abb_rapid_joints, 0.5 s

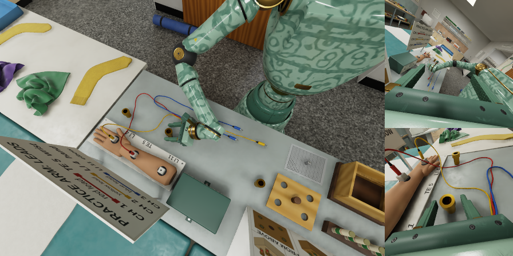R joints 44 51 -70 92 64 -140 5, 424 -494 35, 4 -87 -49, -100 -4 -2, 55. L joints 65 40 -37 88 -67 88 -61, 496 118 417, -17 -98 -7, -89 12 44, 110. Torso joints 327. Base. Camera 656 -313 737, -36 -12 -93, -24 97 -3
T_ROB_R: MoveAbsJ [43.7,51.4,-70.0,92.3,64.1,-140.3,5.5], vmax, fine, tool0;
T_ROB_R: g_MoveTo 54.9;
T_ROB_L: MoveAbsJ [65.5,40.4,-37.5,88.1,-66.8,88.5,-60.7], vmax, fine, tool0;
T_ROB_L: g_MoveTo 110.0;
Set_torso [327.1];
Set_base [0.0,0.0,0.0];

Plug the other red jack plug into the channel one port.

T_ROB_R: MoveAbsJ [43.6,51.6,-66.0,99.8,78.9,-158.5,17.7], vmax, fine, tool0;
Set_base [0.0,-0.1,0.0];
